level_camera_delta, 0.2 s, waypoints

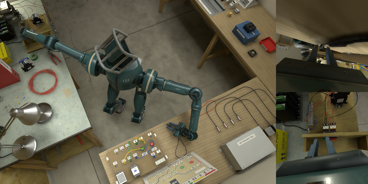R -892 1340 1077, -32 83 46, 82 0 58, 26. L 260 1513 367, -65 57 50, -60 1 -80, 26. Base. Camera 1532, 1 92 40, 100 -1 0

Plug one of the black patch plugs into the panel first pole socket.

L499505502 B500500500
